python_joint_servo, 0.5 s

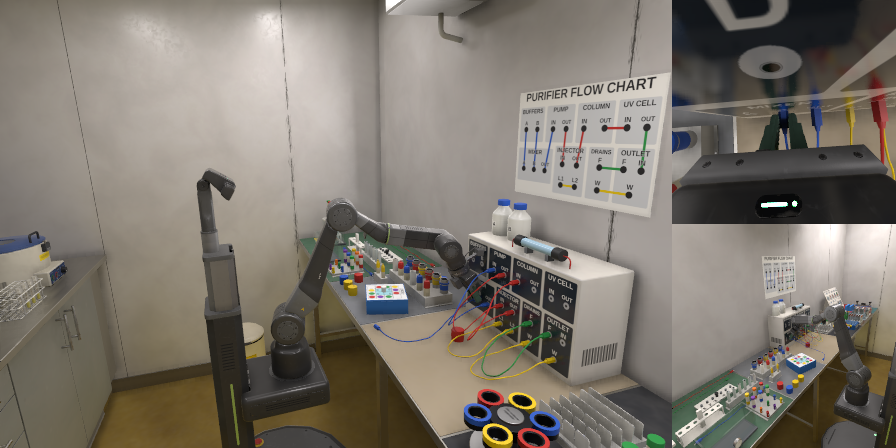R joints 13 35 65 8 51 -15, 692 -189 94, 50 -1 -87, -2 -100 0, 13. Torso joints 306. Base. Camera -113 -1289 683, 26 94 -23, 96 -28 -4
arm.servo_j([0.226, 0.604, 1.138, 0.131, 0.889, -0.261])
arm.gripper.move(0.013)
torso.move(0.306)
base.move(0.000, 0.000, 0.000)

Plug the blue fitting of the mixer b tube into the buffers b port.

arm.servo_j([0.228, 0.600, 1.147, 0.139, 0.872, -0.266])
arm.gripper.move(0.023)
